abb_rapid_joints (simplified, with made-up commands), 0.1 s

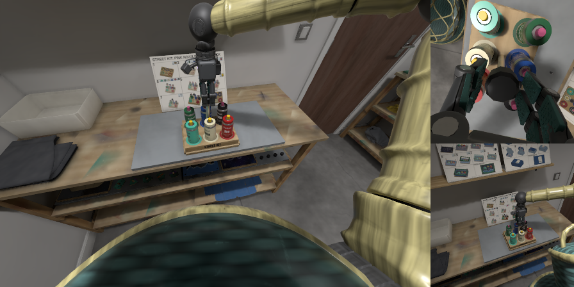R joints 130 27 66 108 -58 -77 -28, 644 9 1057, 1 0 -100, 99 13 1, 54. Torso joints 534. Camera 128 -4 1378, 65 -2 -76, -4 -100 0
MoveAbsJ [129.9,26.5,65.8,107.7,-57.6,-76.5,-27.6], v10, fine, tool0;
g_MoveTo 53.8;
Set_torso [533.8];

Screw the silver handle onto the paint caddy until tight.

MoveAbsJ [126.2,27.6,70.3,107.6,-60.4,-80.0,-52.9], v200, fine, tool0;
